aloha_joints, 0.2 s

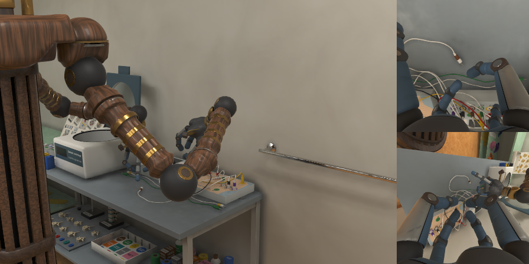R joints 86 49 -82 121 96 -92 -10, 517 -252 272, 0 71 -71, 71 49 50, 32, tips 0 -29 177, 23 0 176, 0 23 175, -23 0 176. L joints 45 61 -101 111 59 -91 24, 568 108 87, 0 0 -100, -70 71 0, 23, tips 0 25 163, 146 0 157, 0 -17 162, -140 0 163. Torso joints 432. Base. Camera -650 -1413 755, 71 66 -24, 68 -73 -1
[0.780, 1.060, -1.766, 1.942, 1.022, -1.585, 0.417, 0.12, 0.000, 0.025, 0.163, 0.146, 0.000, 0.157, 0.000, -0.017, 0.162, -0.140, 0.000, 0.163, 1.493, 0.857, -1.436, 2.107, 1.667, -1.597, -0.180, 0.17, 0.000, -0.029, 0.177, 0.023, 0.000, 0.176, 0.000, 0.023, 0.175, -0.023, 0.000, 0.176, 0.432, 0.000, 0.000, 0.000]

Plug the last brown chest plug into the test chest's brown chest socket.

[0.783, 1.037, -1.810, 1.903, 0.984, -1.536, 0.407, 0.08, 0.000, 0.020, 0.163, 0.146, 0.000, 0.157, 0.000, -0.016, 0.162, -0.146, 0.000, 0.157, 1.492, 0.858, -1.434, 2.108, 1.669, -1.598, -0.178, 0.23, 0.000, -0.032, 0.179, 0.032, 0.000, 0.179, 0.000, 0.031, 0.179, -0.032, 0.000, 0.179, 0.431, 0.000, 0.000, 0.000]
